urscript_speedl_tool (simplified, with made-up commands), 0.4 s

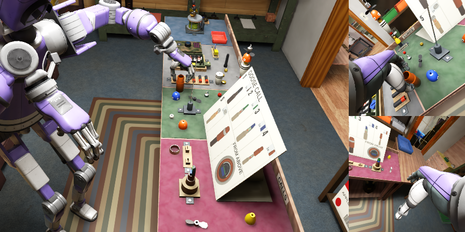R -190 521 463, 0 100 0, 87 0 -49, 96, tips 15 -12 123, 21 106 124, 4 106 125, -13 107 122. L 83 738 1067, 0 100 0, -99 0 12, 43, tips 15 -17 124, 23 -76 125, 6 -76 125, -10 -40 66. Base. Camera 808, 5 67 74, 100 -7 0

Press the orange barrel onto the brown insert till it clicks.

right: speedl(in_tool([0.000, 0.000, 0.000, 0.00, 0.00, 0.00]), a=5)
right: rq_move(0)
right: set_thumb([0.000, 0.000, 0.000])
right: set_index([0.000, 0.000, 0.000])
right: set_middle([0.000, 0.000, 0.000])
right: set_ring([0.000, 0.000, 0.000])
left: speedl(in_tool([0.000, 0.000, 0.008, 0.00, 0.00, 0.00]), a=5)
left: rq_move(155)
left: set_thumb([0.000, -0.013, 0.000])
left: set_index([0.000, 0.010, 0.000])
left: set_middle([0.000, 0.014, 0.002])
left: set_ring([0.000, 0.000, 0.000])
set_base([0.000, 0.000, 0.000])
